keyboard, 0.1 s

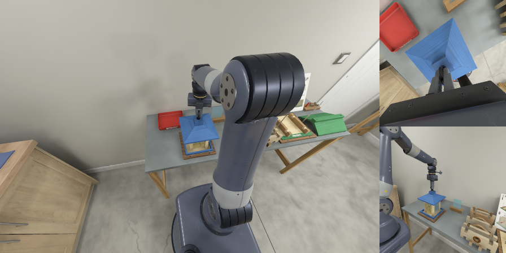R 48 474 481, 0 100 0, 100 0 -7, 8. Base. Head -12 50. Camera 756, 0 77 64, 100 0 0

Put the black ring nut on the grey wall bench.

> d1 r6 x7
